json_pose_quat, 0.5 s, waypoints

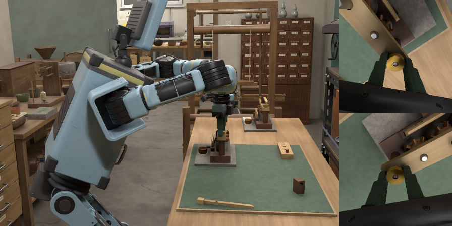R 503 -78 157, 0 -1 -100, 63 78 0, 28. L 583 116 156, 1 1 -100, -30 95 0, 28. Base. Camera -154 -1716 671, 25 94 -24, 96 -26 -3
{"right": {"position": [0.503, -0.078, 0.157], "rotation": [0.002, 0.333, 0.943, -0.002], "gripper": 0.028}, "left": {"position": [0.583, 0.116, 0.156], "rotation": [0.006, -0.150, 0.989, 0.003], "gripper": 0.028}, "base": [0.000, 0.000, 0.000]}

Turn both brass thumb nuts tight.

{"right": {"position": [0.505, -0.078, 0.158], "rotation": [0.005, 0.740, 0.672, -0.005], "gripper": 0.000}, "left": {"position": [0.584, 0.116, 0.155], "rotation": [0.007, 0.303, 0.953, 0.007], "gripper": 0.001}}
